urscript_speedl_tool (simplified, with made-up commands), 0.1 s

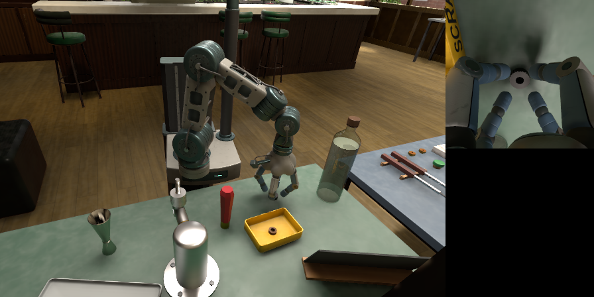R 202 604 681, 0 100 0, 35 0 94, 43, tips 0 -31 157, 30 0 157, 0 31 158, -30 0 157. Base. Camera 1556, 2 55 84, 100 -4 0

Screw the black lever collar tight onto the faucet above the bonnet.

speedl(in_tool([-0.001, 0.002, 0.039, 0.00, 0.00, 0.00]), a=5)
rq_move(199)
set_thumb([0.000, 0.021, 0.000])
set_index([-0.022, 0.000, -0.001])
set_middle([0.000, -0.025, 0.000])
set_ring([0.022, 0.000, -0.001])
set_base([0.000, 0.000, 0.00])
